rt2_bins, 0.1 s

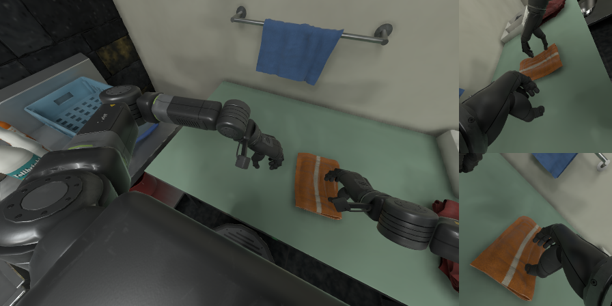R 388 -188 73, 13 9 -99, 95 27 15, 54, tips 14 12 124, 21 81 125, 4 81 125, -13 82 121, -28 84 110. L 346 39 126, 0 0 -100, -43 90 0, 32, tips 15 -23 124, 21 -70 125, 4 -70 125, -12 -70 121, -28 -72 109. Base. Head 26 54. Camera 74 31 577, 49 25 -83, 43 -90 -2

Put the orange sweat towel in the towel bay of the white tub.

0 122 131 125 125 134 121 110 128 128 128 128 128 128 128 128 128 128 129 128 128 128 128 128 134 128 128 128 131 171 128 128 128 128 128 128 128 128 128 128 128 128 128 128 128 128 128 128 128 128
